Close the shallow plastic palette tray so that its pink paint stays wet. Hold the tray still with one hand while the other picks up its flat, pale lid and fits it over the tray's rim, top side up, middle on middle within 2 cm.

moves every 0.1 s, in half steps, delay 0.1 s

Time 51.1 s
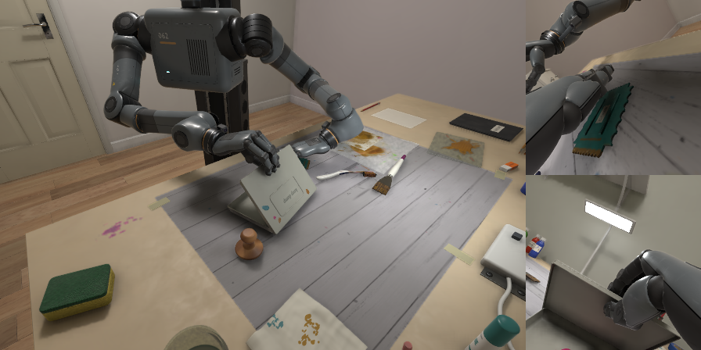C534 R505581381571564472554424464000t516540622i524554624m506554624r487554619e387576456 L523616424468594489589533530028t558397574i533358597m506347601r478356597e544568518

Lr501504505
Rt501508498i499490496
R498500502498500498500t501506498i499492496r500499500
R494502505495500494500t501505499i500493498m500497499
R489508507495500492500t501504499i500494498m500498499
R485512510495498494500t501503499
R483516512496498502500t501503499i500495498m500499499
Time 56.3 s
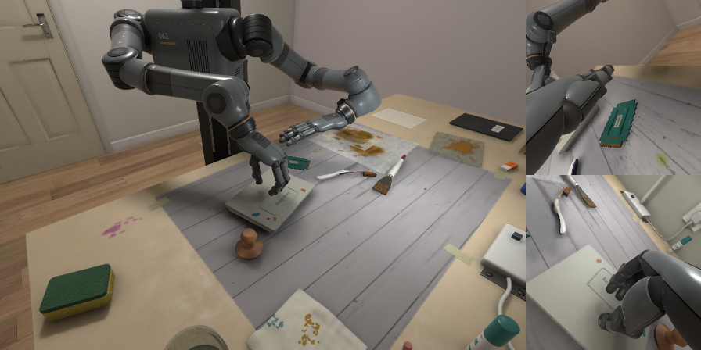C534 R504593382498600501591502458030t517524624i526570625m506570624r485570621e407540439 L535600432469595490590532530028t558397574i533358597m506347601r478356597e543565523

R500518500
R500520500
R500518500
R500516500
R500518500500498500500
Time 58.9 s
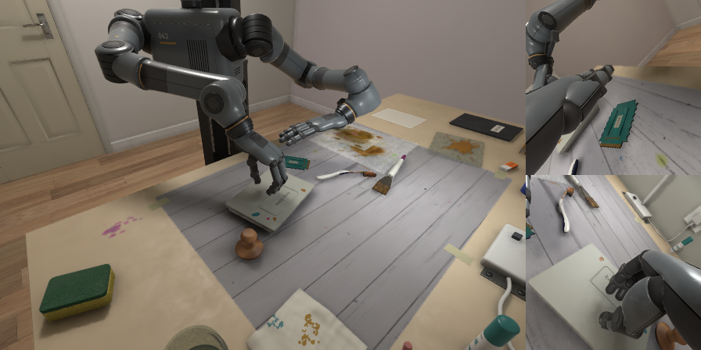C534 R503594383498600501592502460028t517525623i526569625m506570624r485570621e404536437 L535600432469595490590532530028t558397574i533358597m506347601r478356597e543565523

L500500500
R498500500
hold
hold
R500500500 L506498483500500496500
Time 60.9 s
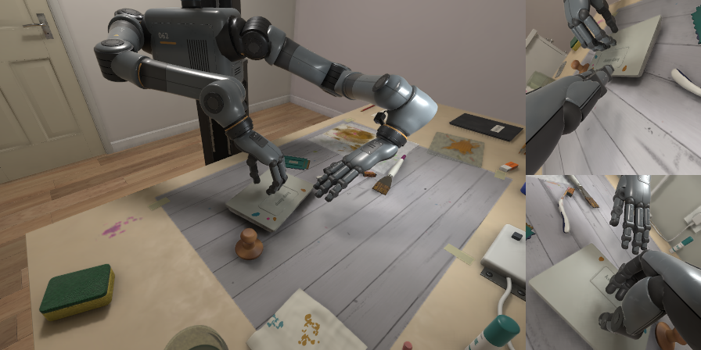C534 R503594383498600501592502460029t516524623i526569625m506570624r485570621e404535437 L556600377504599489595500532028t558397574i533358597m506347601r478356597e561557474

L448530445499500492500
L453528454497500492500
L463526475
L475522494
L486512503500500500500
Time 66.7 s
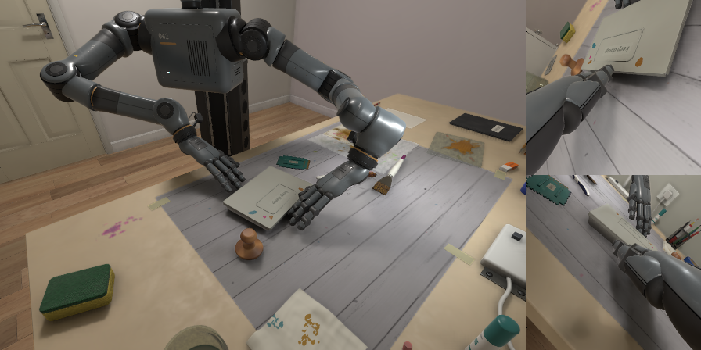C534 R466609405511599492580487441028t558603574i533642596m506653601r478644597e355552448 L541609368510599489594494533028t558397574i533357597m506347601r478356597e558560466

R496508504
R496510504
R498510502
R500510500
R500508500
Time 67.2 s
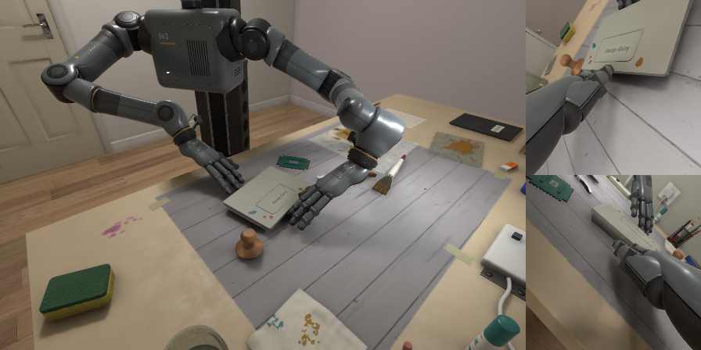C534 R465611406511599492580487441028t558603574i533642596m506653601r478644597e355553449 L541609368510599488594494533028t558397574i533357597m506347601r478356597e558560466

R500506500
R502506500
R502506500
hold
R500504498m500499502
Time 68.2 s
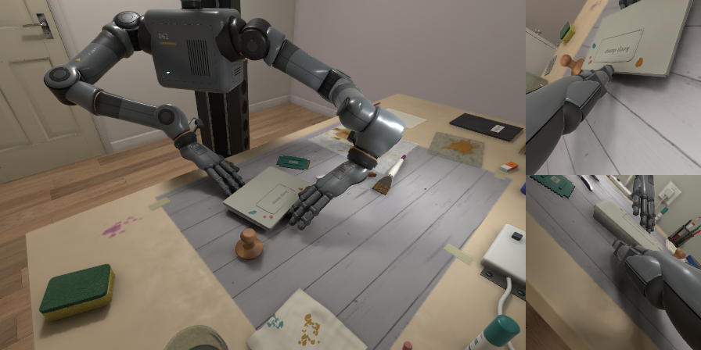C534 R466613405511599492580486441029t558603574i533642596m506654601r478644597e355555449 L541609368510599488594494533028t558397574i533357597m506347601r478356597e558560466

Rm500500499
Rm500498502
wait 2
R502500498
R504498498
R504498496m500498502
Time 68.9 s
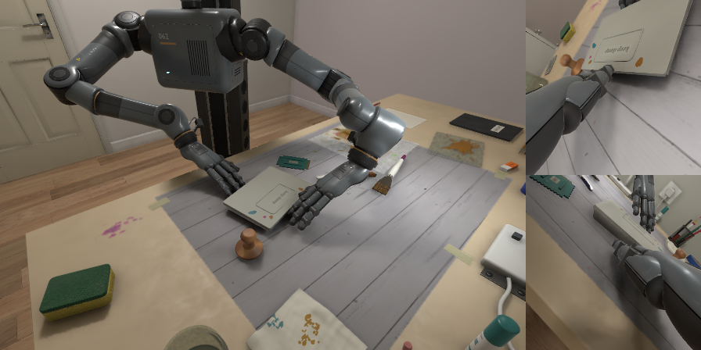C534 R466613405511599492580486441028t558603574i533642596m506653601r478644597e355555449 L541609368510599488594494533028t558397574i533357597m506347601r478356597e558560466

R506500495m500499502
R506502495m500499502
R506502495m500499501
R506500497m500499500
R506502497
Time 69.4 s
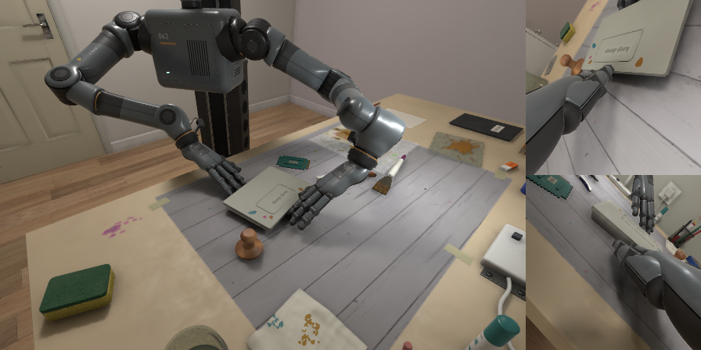C534 R467613404511599492580486441028t558603574i533642596m506652603r478644597e357555448 L541609368510599488594494533028t558397574i533357597m506347601r478356597e558560466

R504502498
Rm500499502
Li500499499
Rm500500501
Rm500501499
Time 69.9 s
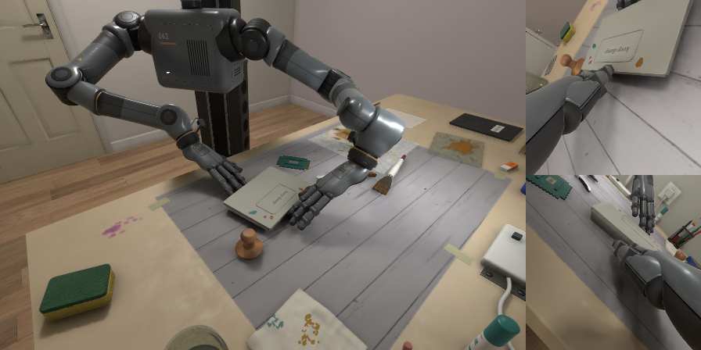C534 R468613404511599492580486441027t558603574i533642596m506651603r478644597e357555448 L541609368510599488594494533028t558397574i533357597m506347601r478356597e558560466

Li500499498
R500500500
Rm500502498 L500500500i500499498
hold
Rm500502498
Rm500499500 Li500498497
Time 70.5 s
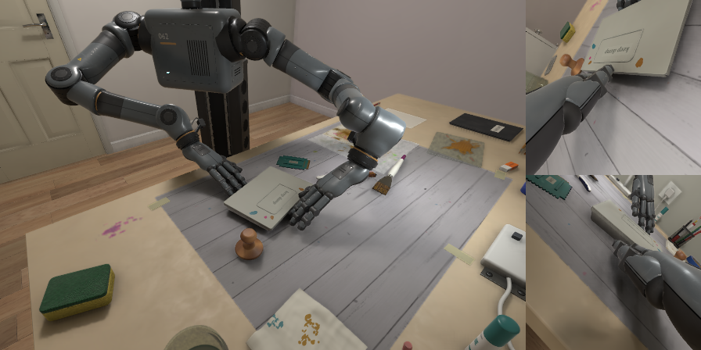C534 R468613404511599492580486441028t558603574i533642596m506653602r478644597e357555448 L541609368510599489594494533027t558397574i533359599m506347601r478356597e558560466

Rm500499501
R500502500m500500499 Li500500499
R500502500 L498498502
Rm500501499 L496498502i500500499
L496498502i500496495
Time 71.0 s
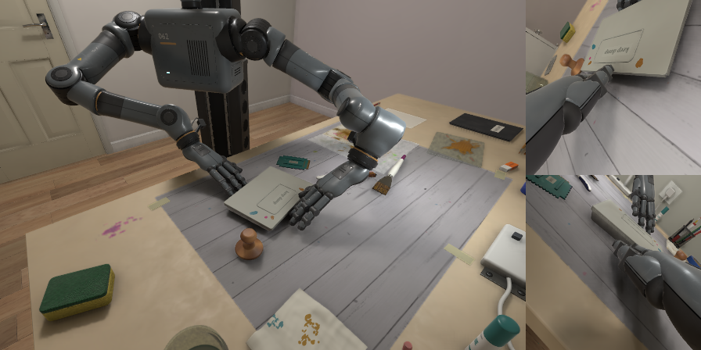C534 R468613404511599492580487441028t558603574i533642596m506653601r478644597e358555448 L541608369510599488594494533026t558397574i533361602m506347601r478356597e559560466

L496500504
L494500505
L494500505i501495494
L492500505i501495493
Li501494492
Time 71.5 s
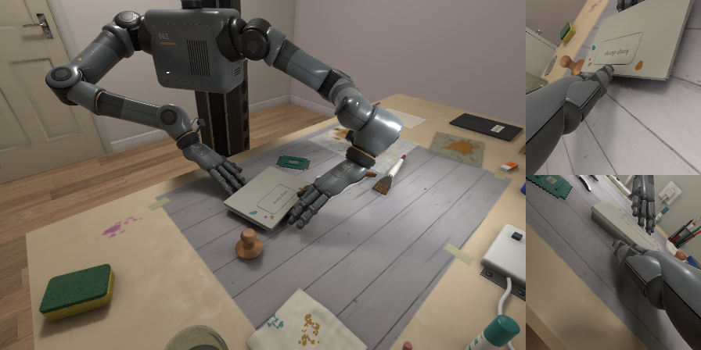C534 R468613404511599492580486441028t558603574i533642596m506653602r478644597e357555448 L540608369510599488594494533026t558397574i533362602m506347601r478356597e559560467

Rm500501498 Li501494491
Li501494490
Li501493490
Li501494490
Rm500501499 Li501496493
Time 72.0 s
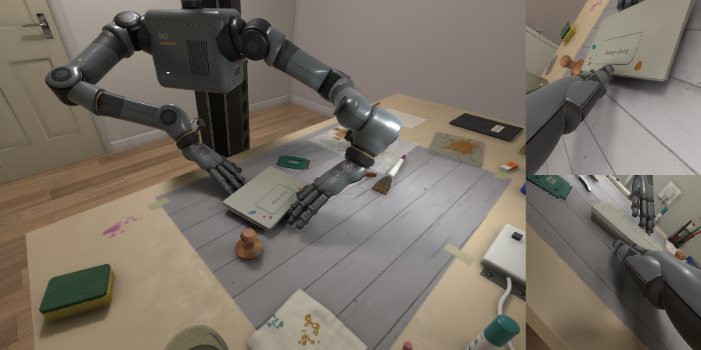C534 R468613404511599492580486441028t558603574i533642596m506652602r478644597e357555448 L540608369511599489594494534026t558397574i533360598m506347601r478356597e559561467

Li501495493
Li501494493
Rm500502498 Li501495494
L494504503i501494494
L496506500i501495495
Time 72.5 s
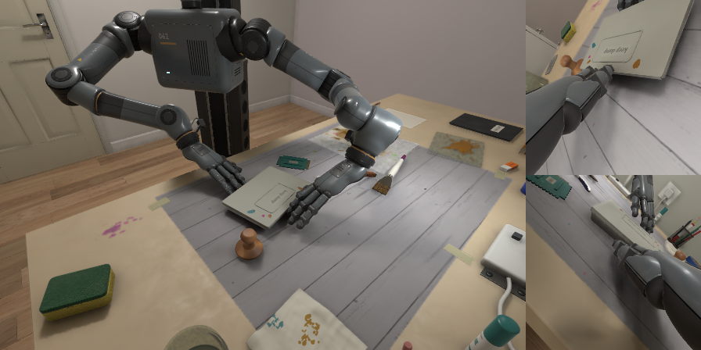C534 R468613404512599492580486441027t558603574i533642596m506651603r478644597e357555448 L540608369510599489594494534027t558397574i533359595m506347601r478356597e559561467

Rm500503497 L500504500
Rm500503496 L504500496i500497497
R498500502m500504496 L509498493
R492500505 L511490491i500499499
R487498509 L507476493
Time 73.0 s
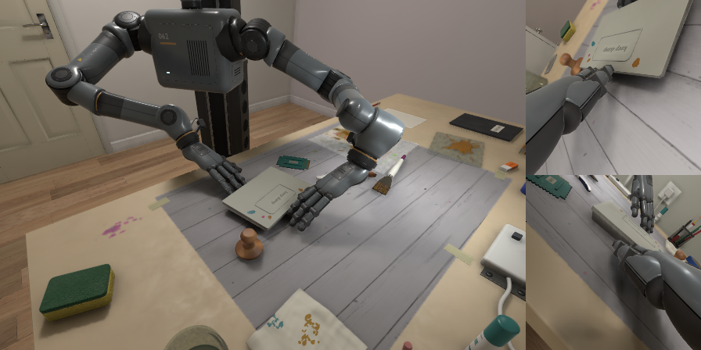C534 R467613404511599492580486441029t558603574i533642596m506654601r478644597e357555448 L541609368510599489594494534029t558397574i534355593m506347601r478356597e558561466

R475488514m500499501 L496464500500498500500i500502503
R460470518m500497503 L479460508502492502500i500502503
R449450511 L461466516502488504500i500502503
R447432495 L446478521503482506500
R448420483 L436490526505480506500
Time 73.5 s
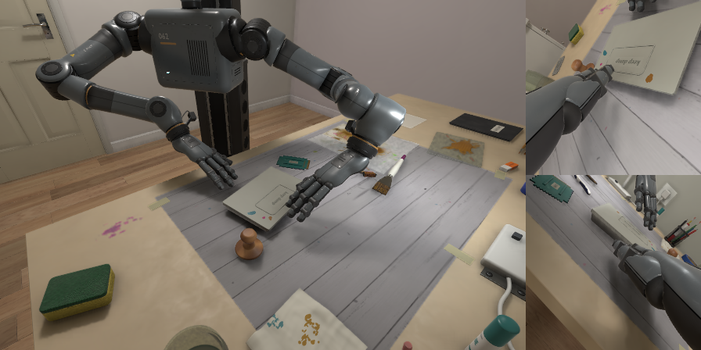C534 R458605407511599492580486442028t558603574i533642596m506653601r478644597e346547452 L536600370509599490592495539028t558397574i533357596m506347601r478356597e559559469

R450414479e460414506 L434494526505478506500
R450414481 L434496526505478506500
R450414481 L434494526505478508500
R452418481 L434494526505480508500
R456424482 L434496526505480506500
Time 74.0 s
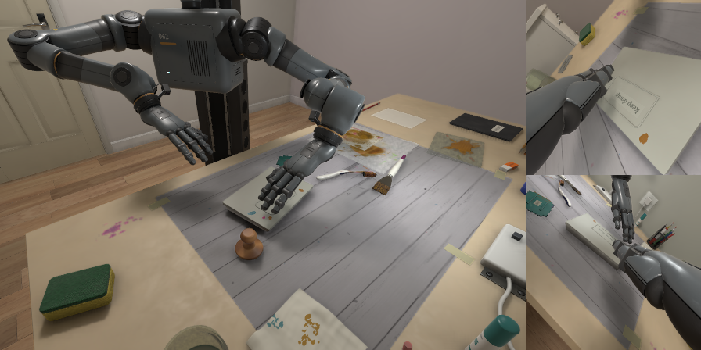C534 R444582402511599492580486442028t558603574i533642596m506653601r478644597e336526456 L518598377505600496582499557028t558397574i533357596m506347601r478356597e559562475

R462438486 L436496526505480506500
R475456490 L442494524503480506500
R485476493 L452496519503484506500
R494490497 L467498513502490504500
L481500508500494502500
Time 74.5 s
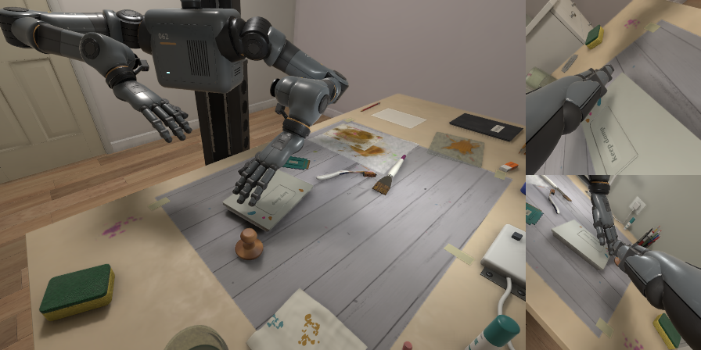C534 R437570399511599492580486442028t558603574i533642596m506653601r478644597e333518459 L504597383501600499572500570028t558397574i533357596m506347601r478356597e558564478

L492500503
hold
hold
hold
Lt502501501i500501501
Lt516514508i499508509m500505505r500502502
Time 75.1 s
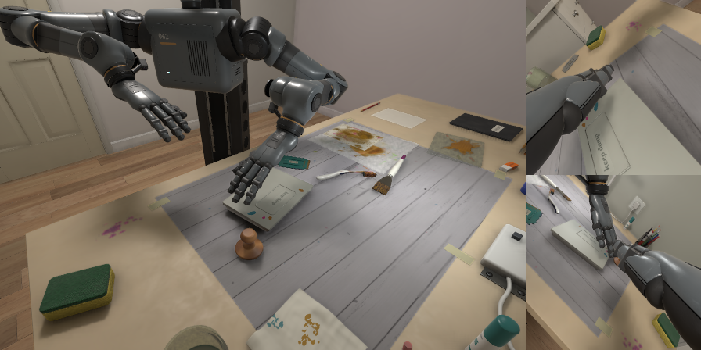C534 R437570399511599492580487442028t558603574i533642596m506653601r478644597e333518460 L501597384500600499570501571028t559397574i533358597m506347601r478356597e558565478

Lt522541526i498517517m500519515r501510509
Lt506569542i497526521m500528519r502520516
Lt466587542i497525517m500536516r503525517
Lt443576524i498519510m500527509r502524514
Lt450548506i499511505r502518508
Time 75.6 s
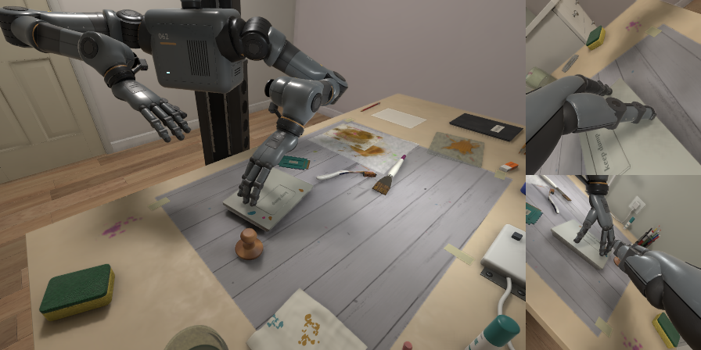C534 R437570399511599492580487442028t558603574i533642596m506653601r478644597e333518460 L501597384500600499570501571076t558478622i530386620m506383623r481379615e558565478

Lt476524497m500506501
Lt489509497m500502500
hold
hold
L500506500
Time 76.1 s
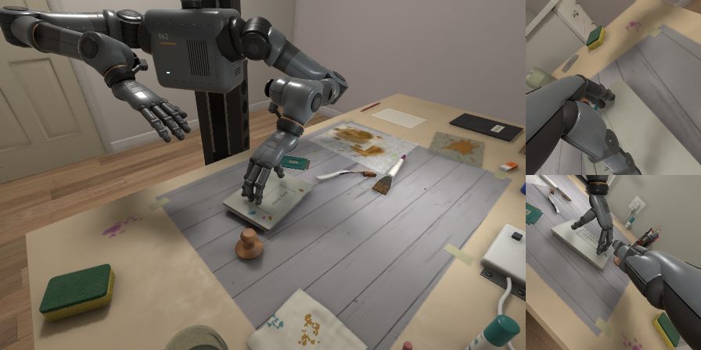C534 R437570399511599492580487442028t558603574i533642596m506653601r478644597e333518460 L501597384500600499570501571096t518513622i529394623m506393625r482393621e558565478

L500516500
L500526500
L502532500
L502540502
L502538500
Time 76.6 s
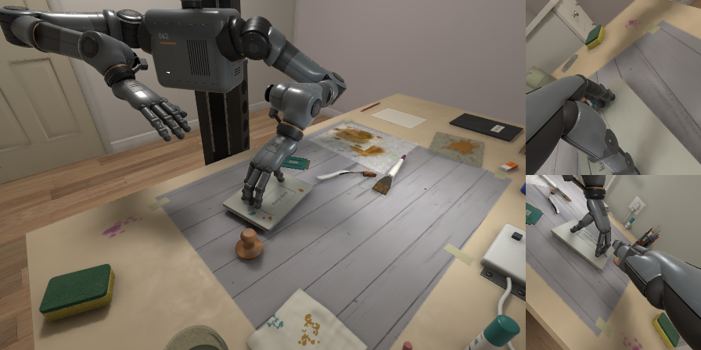C534 R437570399511599492580487442028t558603574i533642596m506653601r478644597e333518459 L501600383499600497570503571096t517513621i529394623m506393624r482393621e557566479

L504536502
L504536502m500499502
R503502494 Lt500498501
L504534502t500497501
L504532502510500499500
hold
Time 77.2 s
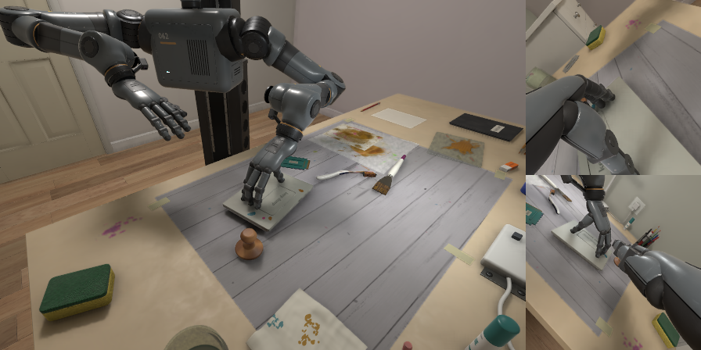C534 R437570400511599492580486442028t558603574i533642596m506653601r478644597e333518459 L501600383499600496570504571096t517514621i529394623m506394624r482393621e557566480

Lm500498502
L504530502t500499500
Lt500501499m500498502
Lt500503498
Lt500504498m500498502
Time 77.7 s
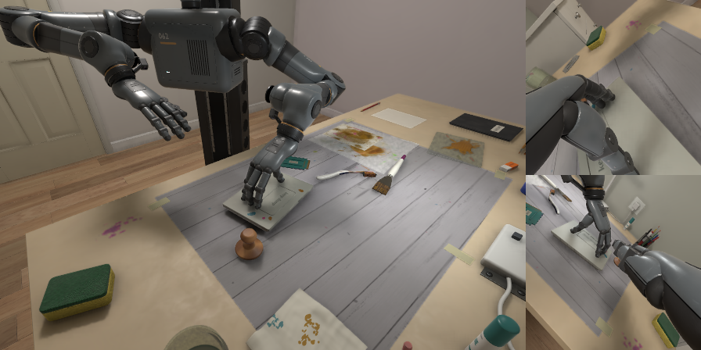C534 R437570400511599492580486442028t558603574i533642596m506653601r478644597e333518459 L501600383498600496570505571096t517514621i529394623m506393625r482393621e557566480

hold
Lt500503499
Lm500497501
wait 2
L502518500m500496500
L502506500
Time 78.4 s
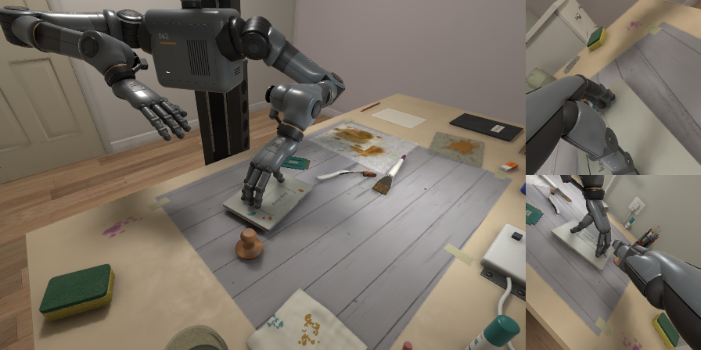C534 R437570399511599492580486442028t558603574i533642596m506653601r478644597e333518459 L501600383497600495570505571096t517514620i529394623m506394625r482393621e557566480

L496494502
L487486507508504497500t500499501
L473488517508508499500t500497502
L464496526508510501500t500497502m500502499
L459504530508510503500m500503499
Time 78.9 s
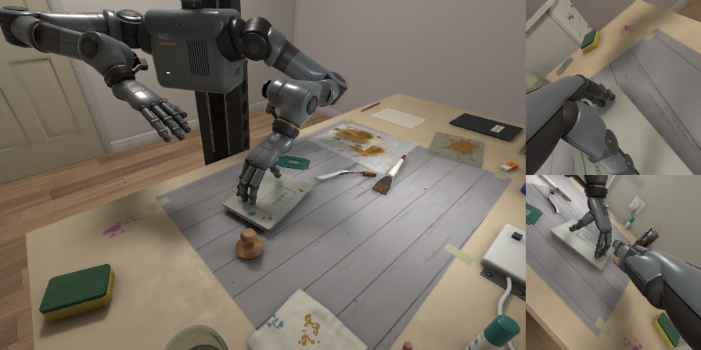C534 R437570399511599492580487442028t558603574i533642596m506653601r478644597e333518459 L497598386498600502573500569096t517514621i529394623m506390625r482393621e558565478

L459508528506510503500
L459506528506510503500
L461506528506510503500
L462512526506510503500
L468518521506508503500
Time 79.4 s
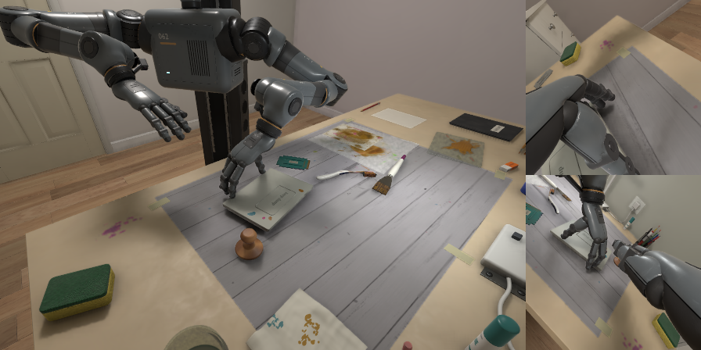C534 R437570399511599492580487442028t558603574i533642596m506653601r478644597e333518459 L486600394496600508579499562096t517513622i529394623m506393624r482393621e557565476

L481532516506506503500
L496536504
L504530500
L506526499
hold
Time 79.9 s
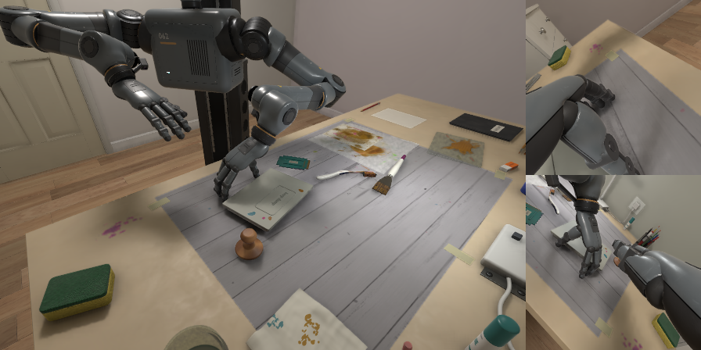C534 R437570399511599492580487442028t558603574i533642596m506653601r478644597e333518459 L483605396492599508581501559096t517513622i529394623m506393623r482393621e556567477

Lm500500502
hold
Lm500500503
L504520498507498493500
Lm500500503
hold
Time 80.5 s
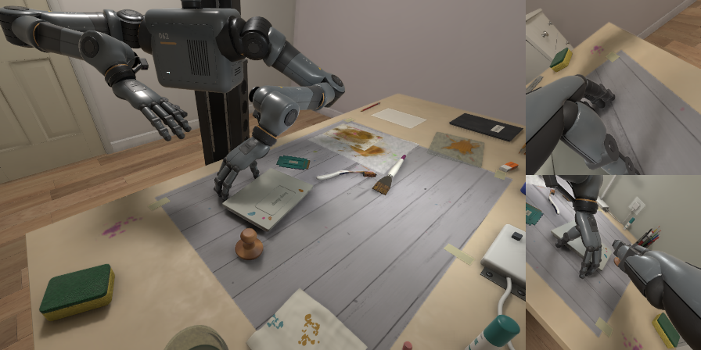C534 R437570399511599492580487442028t558603574i533642596m506653601r478644597e333518459 L483605396491599507581503559096t517513622i529394623m506393624r482393621e556567478

hold
hold
hold
Lm500498501
hold
hold
hold
Lm500497501
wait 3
L504514498
L504504498m500497500
L504500496m500497500
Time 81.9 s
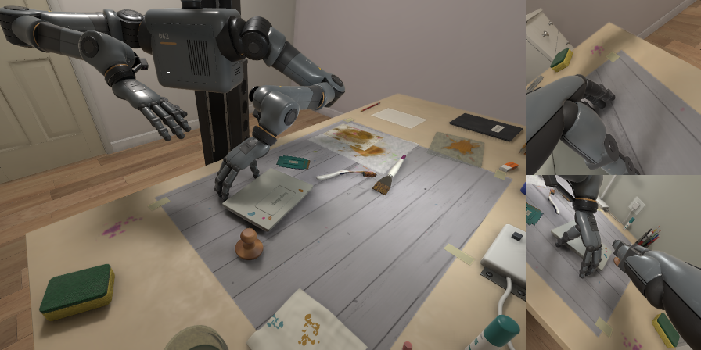C534 R437570399511599492580487442028t558603574i533642596m506653601r478644597e333518459 L483604396492599507581503559096t517513622i529394623m506393625r482393621e556567478

L504496496
L504496498
Lm500501500
Lm500502500
Lm500503500
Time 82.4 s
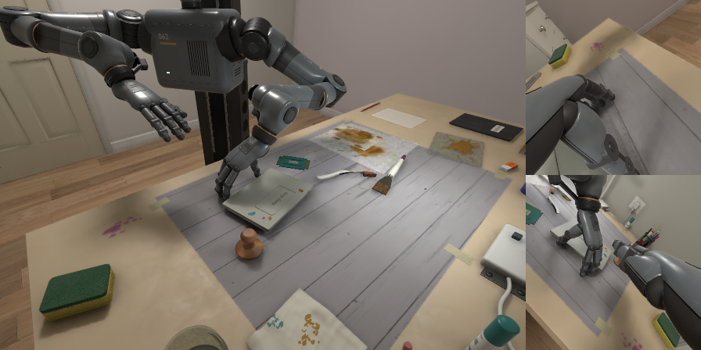C534 R437570399511599492580487442028t558603574i533642596m506653601r478644597e333518459 L484604396494599510581499559096t517513622i529394623m506391625r482393621e557566476

L500500500
hold
hold
hold
hold
hold
hold
L500500500
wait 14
L500496500496500502500
L502492500492500503500
L506494495492500503500
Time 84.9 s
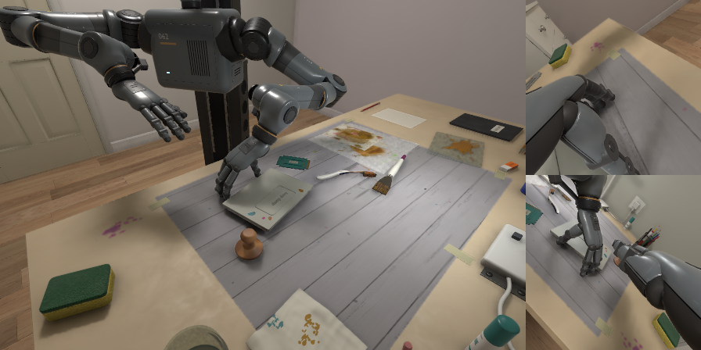C534 R437570399511599492580487442028t558603574i533642596m506653601r478644597e333518459 L484603396494599509581500559096t517513622i529394623m506393625r482393621e557566476

L509498493
L513500491
L519500488
L531498483500502500500
L542498478
